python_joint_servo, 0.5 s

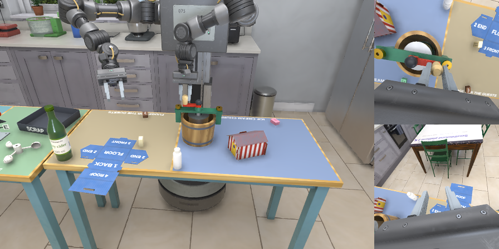R joints 102 52 -124 114 -14 -29 -72, 635 -253 300, 74 35 -57, 42 -91 0, 42. L joints 104 -5 -114 108 -65 -2 21, 438 -7 220, 14 0 -99, -1 -100 -1, 27. Torso joints 852. Base. Camera 1457 125 702, -85 -10 -52, -12 99 1
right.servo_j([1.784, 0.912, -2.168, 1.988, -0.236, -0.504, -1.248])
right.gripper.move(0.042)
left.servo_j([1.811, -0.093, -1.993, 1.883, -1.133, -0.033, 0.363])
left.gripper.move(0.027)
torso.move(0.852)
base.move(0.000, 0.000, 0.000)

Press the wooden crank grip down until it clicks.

left.servo_j([1.819, -0.089, -1.986, 1.887, -1.138, -0.024, 0.364])
left.gripper.move(0.001)
